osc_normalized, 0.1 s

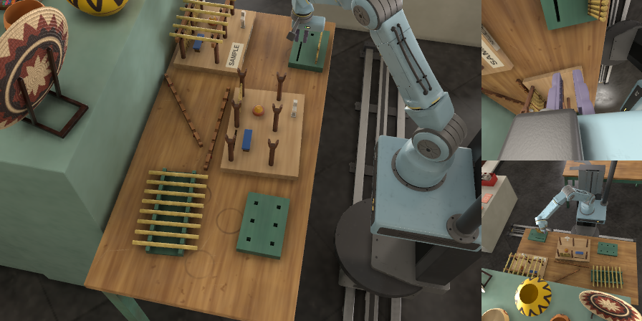R 493 -373 181, -1 1 -100, -100 0 1, 16. Base. Camera 459 824 1294, 10 -52 -85, -98 -19 0

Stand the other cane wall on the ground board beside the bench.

[-0.086, -0.118, -0.027, 0.000, 0.000, 0.000, 0.56, 0.000, 0.000, 0.000]
